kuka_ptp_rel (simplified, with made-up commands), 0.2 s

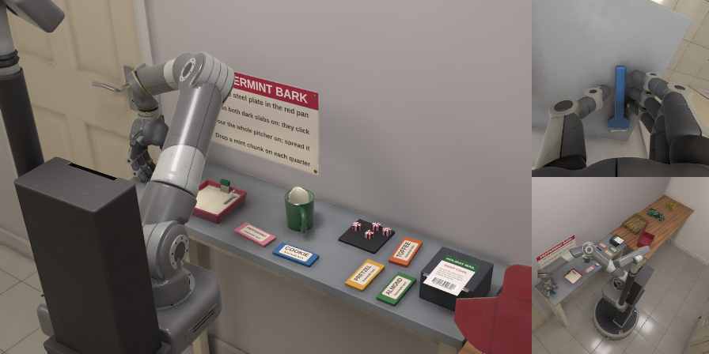R joints -8 53 54 84 -66 77 -52, 527 425 24, -1 2 -100, -17 99 2, 32, tips 0 -30 176, 30 25 179, 0 25 178, -30 24 178. Torso joints 669. Camera -762 -854 1049, 71 49 -51, 55 -84 -5

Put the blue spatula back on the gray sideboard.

PTP_REL {A1 0.19, A2 -0.81, A3 0.27, A4 -0.11, A5 0.39, A6 0.79, A7 -0.63}
GRIP(34.3)
SET_thumb({thumb_x 0.0, thumb_y 1.0, thumb_z 0.2})
